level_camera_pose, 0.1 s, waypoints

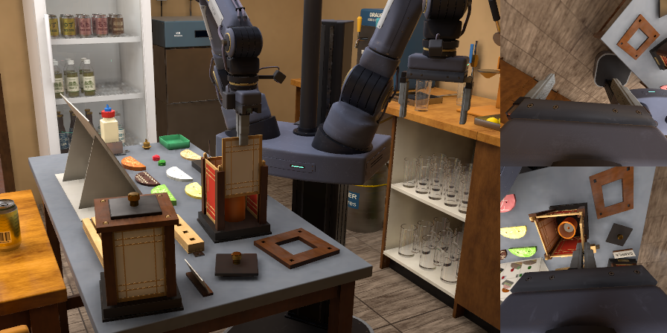R -15 338 1251, -1 100 1, 38 1 -93, 2. L 379 247 1123, 0 100 0, -88 0 48, 110. Base. Camera 584, 0 31 95, 100 -1 0
R496584563499600501538501407002 L595562531500600500412500548110 B500500500

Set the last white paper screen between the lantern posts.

R496598563500600500537500407000
